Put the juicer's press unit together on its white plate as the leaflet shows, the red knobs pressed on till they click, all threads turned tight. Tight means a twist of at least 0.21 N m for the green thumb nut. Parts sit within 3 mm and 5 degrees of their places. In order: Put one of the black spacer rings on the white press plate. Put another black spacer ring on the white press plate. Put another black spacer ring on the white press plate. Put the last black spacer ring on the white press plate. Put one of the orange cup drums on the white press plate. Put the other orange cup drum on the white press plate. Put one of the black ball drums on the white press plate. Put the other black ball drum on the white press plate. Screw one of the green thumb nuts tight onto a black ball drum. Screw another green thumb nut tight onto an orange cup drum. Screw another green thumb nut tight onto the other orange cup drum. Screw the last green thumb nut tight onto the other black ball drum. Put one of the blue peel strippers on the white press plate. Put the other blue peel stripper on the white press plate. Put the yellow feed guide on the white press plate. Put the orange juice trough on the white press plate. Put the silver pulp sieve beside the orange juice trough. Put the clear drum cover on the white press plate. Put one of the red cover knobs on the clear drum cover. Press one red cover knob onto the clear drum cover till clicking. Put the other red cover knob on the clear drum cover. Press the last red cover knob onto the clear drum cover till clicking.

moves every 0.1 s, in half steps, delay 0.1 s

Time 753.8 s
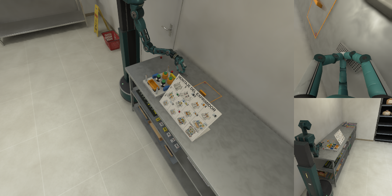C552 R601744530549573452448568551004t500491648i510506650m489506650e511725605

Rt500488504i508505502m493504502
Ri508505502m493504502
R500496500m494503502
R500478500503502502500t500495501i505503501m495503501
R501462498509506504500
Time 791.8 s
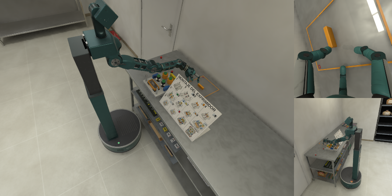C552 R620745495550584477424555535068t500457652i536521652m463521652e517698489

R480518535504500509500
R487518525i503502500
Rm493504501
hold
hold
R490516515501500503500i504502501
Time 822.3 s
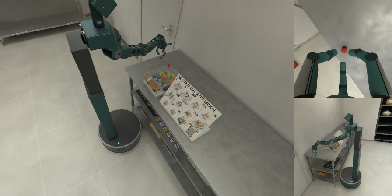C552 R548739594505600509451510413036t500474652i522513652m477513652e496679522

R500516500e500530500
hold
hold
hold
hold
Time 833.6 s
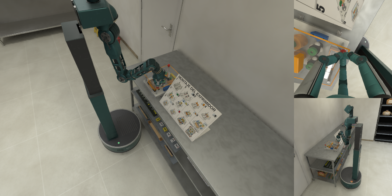C552 R529716454501600500408501461000t500492654i506504653m494504653e461697459

R497526501t500508496i492495496m509495496
hold
hold
R497528501
R496530500
R496532500
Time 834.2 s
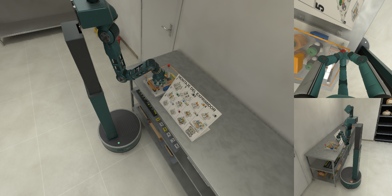C552 R529716454502600500408502461000t500492653i506504652m494503652e460697459

hold
hold
R497524501t500506497i493496497m507496497
R500516500t500503498i497498498m504498498
R500506500t500495499i505503500m495503500
R503496499t500498499i502501500m497502500
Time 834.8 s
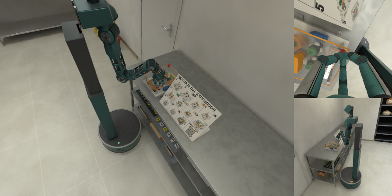C552 R529716454501600500408501461000t500492653i506504652m494504652e460697459

R504474500500500500500t500493500i507504501m493504501
R507452499499500493500t500490500i510506500m490506500
R514430498498500486500t500485500i514508500m486508500
R522416498498500483500t500483500i516509500m484509500
R524414497499500481500t500482500i516510500m483510500
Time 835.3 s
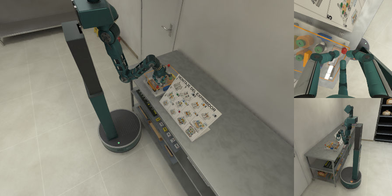C552 R532705453507600499408506461027t500477652i519511652m481511652e465696457

R523424499499500484500
R517440498499500488500i507504500m493504500
R512456499498500490500
R504478500
hold
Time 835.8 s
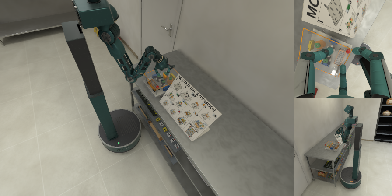C552 R537689453520598498410517461059t500462652i532519652m467519652e477693455

R500500500
hold
hold
hold
R500502500
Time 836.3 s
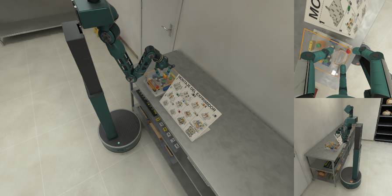C552 R537688453520598498410517461059t500462652i533519652m467519652e478692454

hold
hold
hold
hold
hold
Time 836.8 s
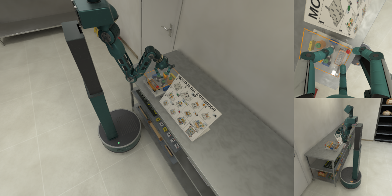C552 R537689453519598498410517461059t500462652i533519652m467519652e478692455

done
